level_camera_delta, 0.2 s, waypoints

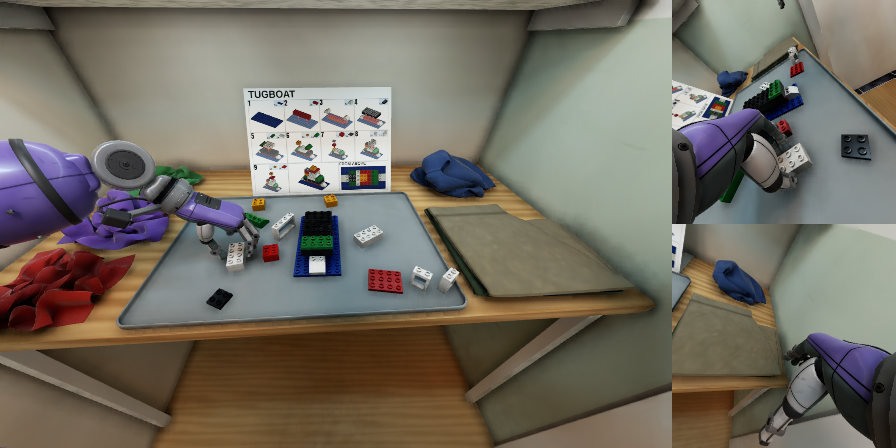R 451 205 160, 0 100 0, 48 0 88, 96, tips 15 -12 123, 21 106 124, 4 106 125, -13 107 122. L -211 342 325, 0 100 0, -97 0 -26, 32, tips 15 -23 124, 24 -71 125, 6 -70 125, -10 -40 66. Base. Head 21 39. Camera 370, 0 63 77, 100 0 0

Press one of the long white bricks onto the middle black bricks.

L500500500500500500482t500498500i500506500m500505500r500500499
